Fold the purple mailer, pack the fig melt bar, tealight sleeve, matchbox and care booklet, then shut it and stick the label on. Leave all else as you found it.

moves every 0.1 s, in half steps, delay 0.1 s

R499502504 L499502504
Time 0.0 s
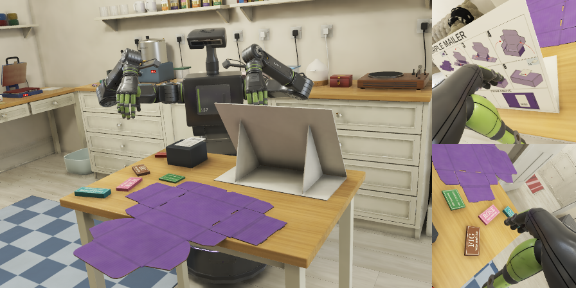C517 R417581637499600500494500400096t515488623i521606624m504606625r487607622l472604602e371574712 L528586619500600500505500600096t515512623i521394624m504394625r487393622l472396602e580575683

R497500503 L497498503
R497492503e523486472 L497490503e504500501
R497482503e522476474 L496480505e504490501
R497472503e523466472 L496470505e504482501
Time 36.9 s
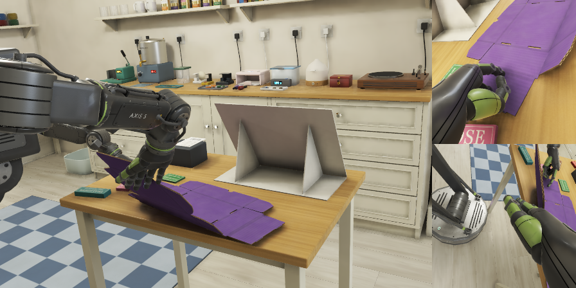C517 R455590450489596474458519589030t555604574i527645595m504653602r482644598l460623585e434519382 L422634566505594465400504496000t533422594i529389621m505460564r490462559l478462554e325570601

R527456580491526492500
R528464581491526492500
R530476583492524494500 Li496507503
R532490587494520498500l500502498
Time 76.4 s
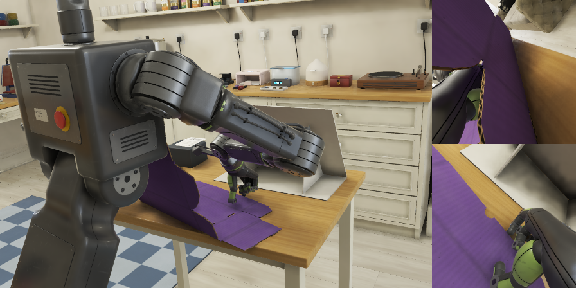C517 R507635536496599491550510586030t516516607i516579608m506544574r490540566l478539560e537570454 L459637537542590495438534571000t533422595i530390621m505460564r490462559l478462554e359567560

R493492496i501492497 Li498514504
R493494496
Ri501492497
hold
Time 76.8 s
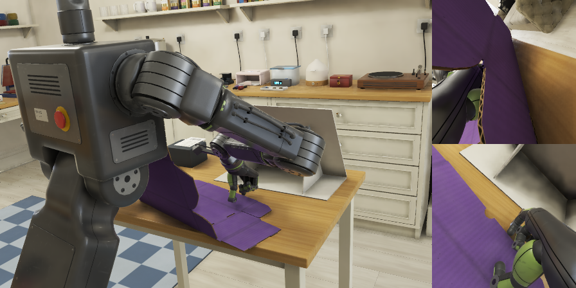C517 R507634535496599491550510586030t516516607i516578608m506544574r490540566l478539560e537570453 L459637536542590494438534571000t533422595i530390621m505460564r490462559l478462554e359567560

L497512503i498514504
Li497514504
R493496496
R493494496i501493498 Li497513504
R491492495
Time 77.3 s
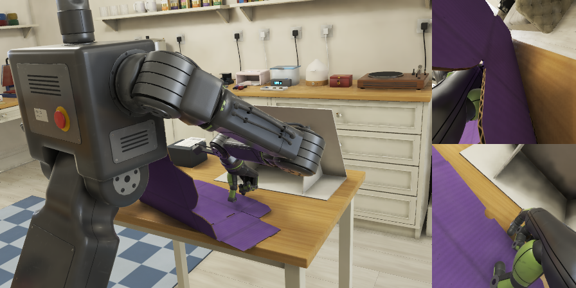C517 R507634535496599491550510586029t516516607i516578607m506544574r490540566l478539560e537570453 L458637536542590494438534571000t533422595i530390621m505460564r490462559l478462554e359567560

R491492495
R493492496
R499496502497498503500
R506500508495498506500e504488511
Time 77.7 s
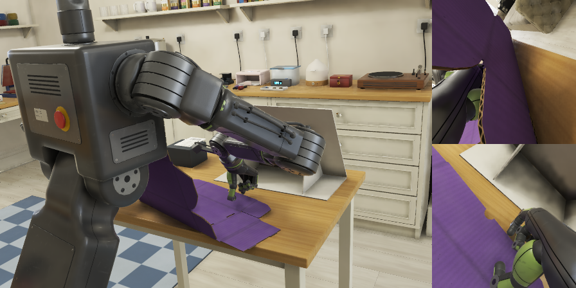C517 R507633535495599491550511586029t516516607i516577607m506544574r490540566l478539560e538570453 L458637536542590494438533571000t533422595i529390621m505460564r490462559l478462554e359567560

R511504512496498507500 Li497513504
R514508512496500505500i499504501
R510510506i499506502
R504510501i499506502
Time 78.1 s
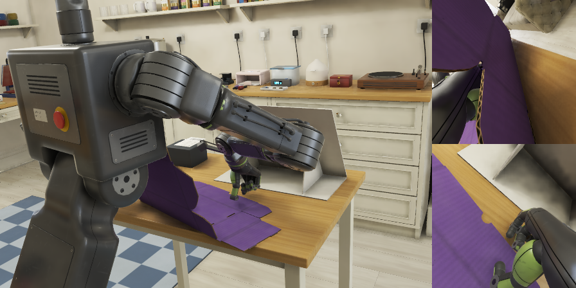C517 R509634538491599487549516586027t516516607i517574606m506544574r490540566l478539560e538568456 L458637536542590495438533571000t533422595i528390621m505460564r490462559l478462554e359567560

Li499514503
R500502497
hold
R501500498 Li500514504
Li500515504
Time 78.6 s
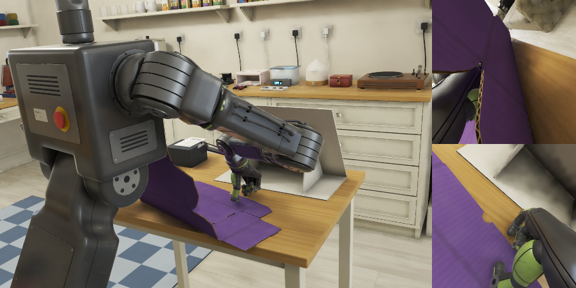C517 R509635538491599487549515586029t516516607i516577607m506544574r490540566l478539560e537569456 L459637536542590495438533571000t533422595i528390621m505460564r490462559l478462554e359567560

R500500497
R498502496500502500500 L497512503
R494502492i500502501
R491502489500502500500 Li500516505
R488502487
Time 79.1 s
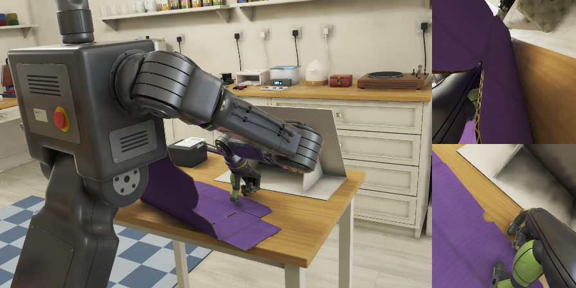C517 R508635537491599488550515585030t516516607i516578607m506544574r490540566l478539560e537569456 L459637536542590495437533571000t533422595i528390621m505460564r490462559l478462554e359567560

R488502487 Li501516505
R490502487i500500501 Li501515504
hold
R494504492i500497500 Li501514504
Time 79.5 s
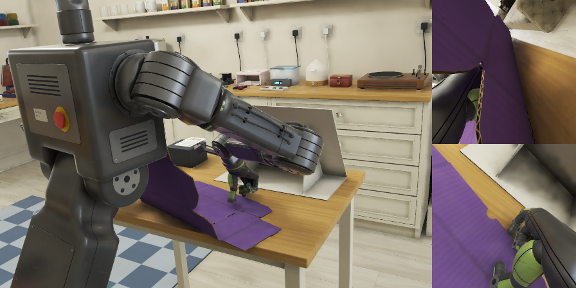C517 R507635536492599488551514585031t516516607i516581608m506544574r490540566l478539560e537570455 L459637537543590495437534570000t533422595i528391622m505460564r490462559l478462554e359567560

R494502492497500503500i500496500
R495496493495500506500i500495500
R497490495491498511500
R497486495488498514500i501493499
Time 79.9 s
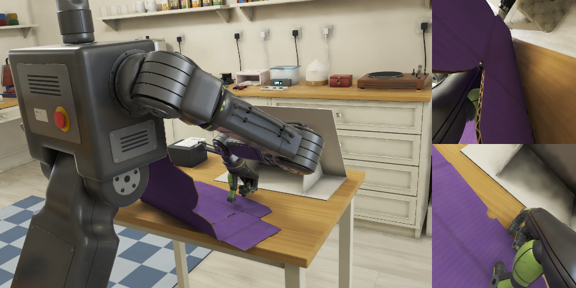C517 R506635535489598486551518584031t516516607i515582608m506544574r490540566l478539560e537569455 L459637537543590495437534570000t533422595i529390622m505460564r490462559l478462554e359567560

R495482496487500515500i501492499
R494486498491500511500i501491498
R494494498496498505500i501491498
Ri501491498
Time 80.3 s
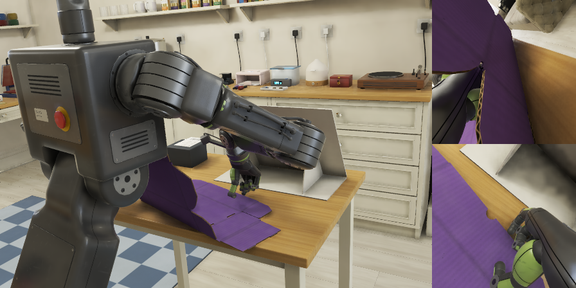C517 R507632535481596479549528582031t516516607i515581609m506544574r490540566l478539560e538567456 L459637536543590494438534571000t533422595i530390622m505460564r490462559l478462554e359567560

hold
Ri501491497 Li499514504
hold
R493500496501498498500i501491497 Li498513503
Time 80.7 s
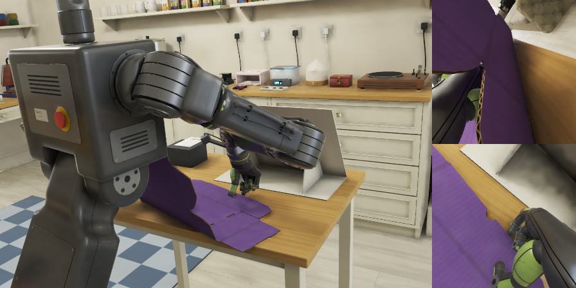C517 R507632535481596479549528583030t516516607i516579608m506544574r490540566l478539560e538567456 L459637536543590494438534571000t533422595i530391622m505460564r490462559l478462554e359567560

R488508495502500491500
R487508494501500490500i501491497
R488496495491500498500 L499512504
R490484497485498506500 Li497514504
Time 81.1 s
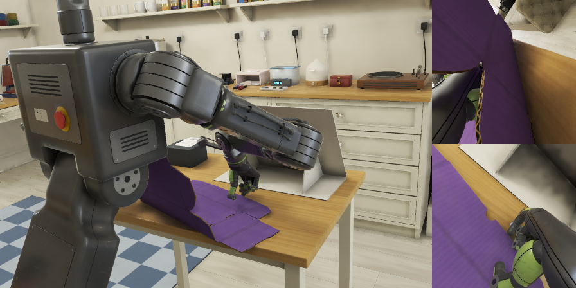C517 R507633535486597479552525582030t516516607i516578607m506544574r490540566l478539560e537568457 L459637536542590494438534571000t533422595i530390621m505460564r490462559l478462554e359567560

R490478499483498511500i501492498e499478526
R490474499484498513500
R487468494484498513500 Li496514504
R492468494488498508500i499503501
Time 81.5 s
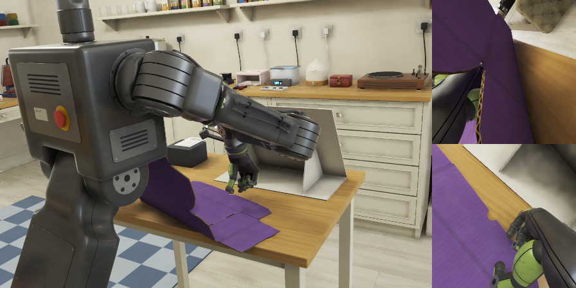C517 R505628534479592467549539578026t516516607i517571606m506544574r490540566l478539560e537564462 L459637536542590494438533571000t533422595i529390621m505460564r490462559l478462554e359567560

Ri499506502 Li497515505
R501494498497500500500i499506502 Li498515505
hold
Li499514504
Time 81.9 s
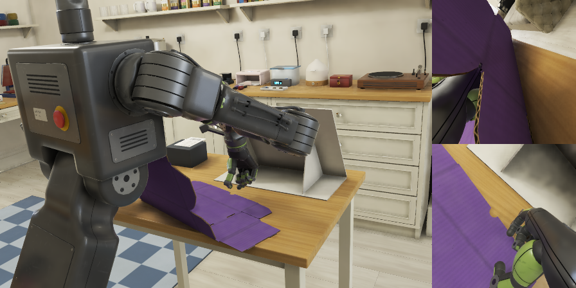C517 R504625534477590462548544576029t516516607i516577608m506544574r490540566l478539560e537563463 L459637536542590495438533571000t533422595i527390622m505460564r490462559l478462554e359567560

Ri500501500
Li500514504
R503500500503500500500 L497496503
R508500499504500498500 L497470503
R513502500505500497500 L495448503504500508500i500512503
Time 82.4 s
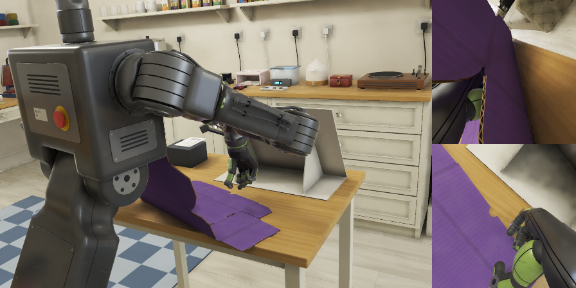C517 R505626534477590463548543577029t516516607i516578608m506544574r490540566l478539560e537563463 L459635537542591495437532571000t533422595i527396624m505460564r490462559l478462554e359566560

R513502500507500495500 L490434499500504513500i501500500
R513502500509500495500 L486432498496508520500i501492498
R513500500509500495500 L482432500494510529500i501490497
R514502502507500495500 L479436500491512532500i500491497
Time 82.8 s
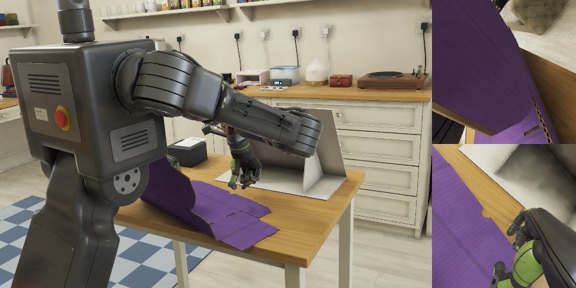C517 R508626535481593468549537579029t516516607i516578608m506544574r490540566l478539560e538563461 L456622537531595493437526573000t533422595i528398624m505460564r490462559l478462554e358557564

R514504502505500497500 L479438500490512534500i500494498
R513504500505502497500 L482438500490512534500
R507506498505502497500 L483440499490514534500
R504508498504500498500 L483442499490514534500
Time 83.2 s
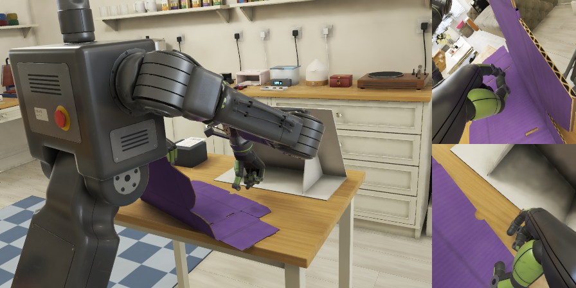C517 R510628536483595472551532580029t516516607i516578608m506544574r490540566l478539560e539563460 L450609538506599485438516577000t533422595i528391622m505460564r490462559l478462554e362551569

R501508498 L484444497491512532500e539480522
R501506498 L484446494491512532500
R500508497 L485448493490512534500
R501508498 L488450493490512534500
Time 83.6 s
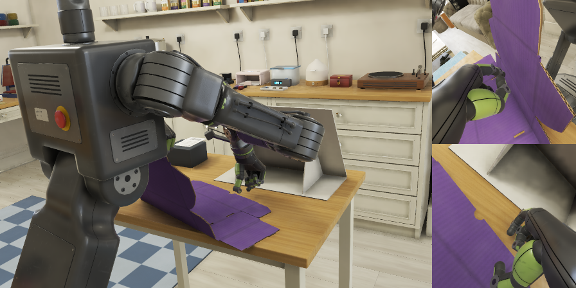C517 R511630536484595473551531580029t516516607i516578608m506544574r490540566l478539560e538564459 L446597537480595478444507582000t533422595i528391622m505460564r490462559l478462554e369547573

R501508498 L489454491491512532500
R500506497 L486470486494510526500
R500508497 L477494478494506516500
R498508499 L474510475496504507500
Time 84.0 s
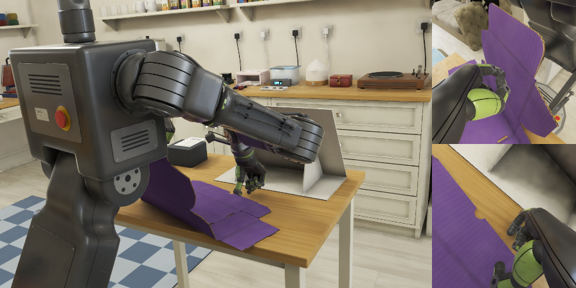C517 R511632536484595473551531580029t516516607i516578608m506544574r490540566l478539560e538565459 L442589535459588475449501586000t533422595i528391622m505460564r490462559l478462554e378546576

R498508499 L476516479
L481518482
L483520483
R500500497 L484520484
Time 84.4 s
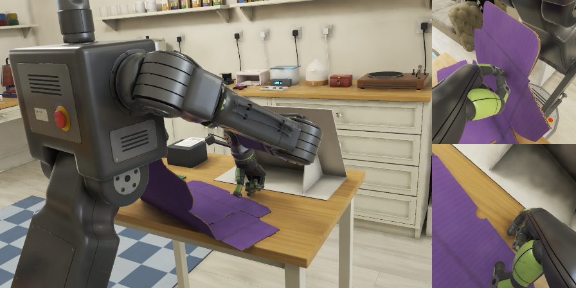C517 R511633536484595473551531580029t516516607i516578608m506544574r490540566l478539560e537566459 L437593531457587475450501587000t533422595i528391622m505460564r490462559l478462554e375547575

L486522486
L486522486
L486522486
L491516489
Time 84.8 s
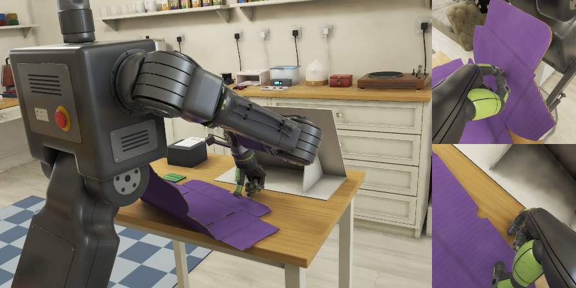C517 R511634536484595473551531580029t516516607i516578608m506544574r490540566l478539560e537566459 L434598528457587475450501587000t533422595i528391622m505460564r490462559l478462554e372549574

hold
L500500497
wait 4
R500496497 L501498496
hold
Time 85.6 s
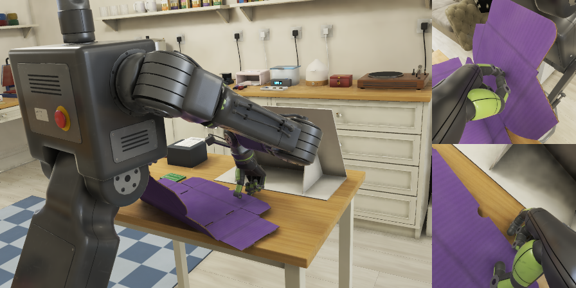C517 R511634536484595473551531580029t516516607i516578608m506544574r490540566l478539560e537566459 L433600528457587475450501587000t533422595i528391622m505460564r490462559l478462554e371549573

L501498496
R500498497
hold
R498498496
R494498492495500503500
R489498488492500506500
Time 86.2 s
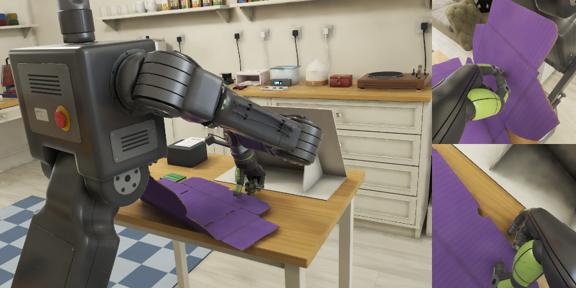C517 R511633536483595473551532580029t516516607i516578608m506544574r490540566l478539560e537566459 L433600527457587475450501587000t533422595i528391622m505460564r490462559l478462554e372550573

R485498487495500503500
R482498485
R481498482
R484498481 L504498501
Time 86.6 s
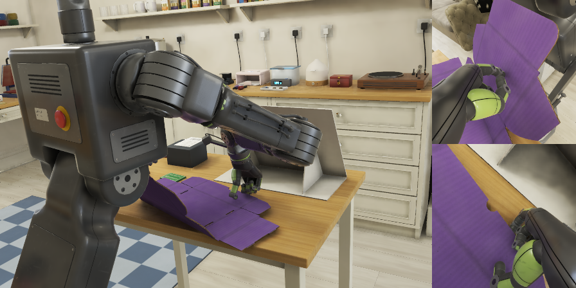C517 R507633533481593470550536579029t516516607i516578608m506544574r490540566l478539560e537567459 L433600527457587475450501587000t533422595i528391622m505460564r490462559l478462554e372550573

R491498489 L517490511
L530484523501500498500
L535486527502498494500
R498498499 L533494525505496488500e510490506
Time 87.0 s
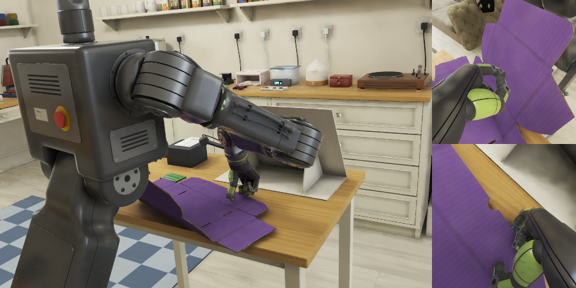C517 R505633531481593469550536579029t516516607i516578608m506544574r490540566l478539560e537567458 L438598531458587475450501587000t533422595i528391622m505460564r490462559l478462554e374550574

L526504522507494480500e492492501
L519514518509490471500
R500498497 L518522513509490468500
L521530510510490466500
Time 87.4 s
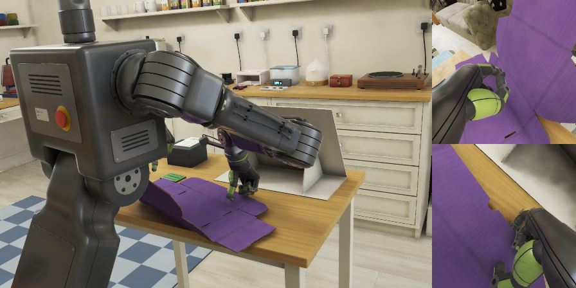C517 R505633532481593470550536579029t516516607i516578608m506544574r490540566l478539560e537567458 L444600536475594478446505584000t533422595i528391622m505460564r490462559l478462554e373549574

L522538505510490466500
L522542502510490466500
L521546500510490466500
R500498497 L521548497510488466500
